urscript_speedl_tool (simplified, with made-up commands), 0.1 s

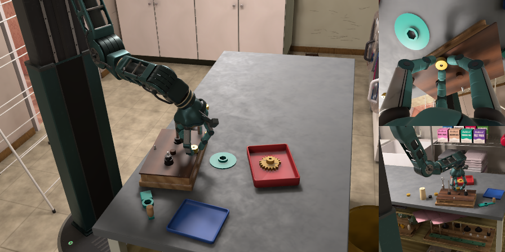R -38 679 987, -1 100 0, -97 -1 -24, 28, tips 0 -23 152, 19 11 152, -20 11 151. Base. Camera 747, -4 52 85, 100 7 0

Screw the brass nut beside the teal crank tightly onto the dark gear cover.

speedl(in_tool([0.002, 0.001, -0.004, -0.01, 0.03, -2.10]), a=5)
rq_move(201)
set_thumb([0.000, 0.000, 0.000])
set_index([0.000, 0.000, 0.000])
set_middle([-0.011, 0.001, 0.000])
set_base([0.000, 0.000, 0.00])
